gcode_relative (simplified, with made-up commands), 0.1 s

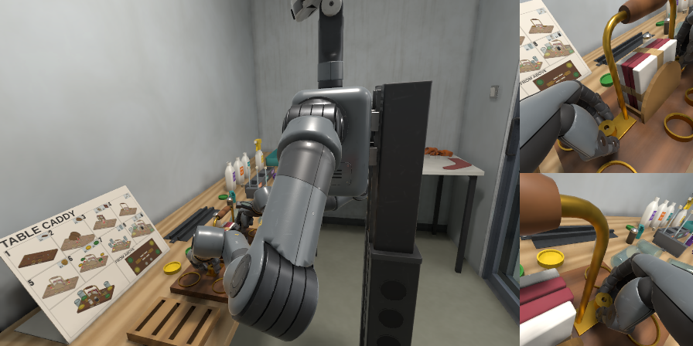R 393 -133 49, 32 13 -94, 54 -84 7, 17, tips 15 31 123, 25 66 125, 6 64 124, -14 42 57. L 397 99 50, -9 -34 -94, -91 41 -6, 25, tips 17 -26 124, 25 -68 125, 6 -68 125, -13 -40 66. Base. Camera 15 722 545, 30 -91 -27, -95 -29 -6

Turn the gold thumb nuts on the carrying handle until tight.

T1 G91 G1 X0.0 Y0.0 Z0.0 A0.0 B0.0 C0.0 S1.4
T2 G91 G1 X0.3 Y0.3 Z0.1 A0.0 B0.0 C0.0 S5.8
T2 M100 (thumb) 1.0 5.9 -0.6
T2 M100 (index) 0.7 -8.1 -1.0
T2 M100 (middle) 0.0 -8.6 -0.8
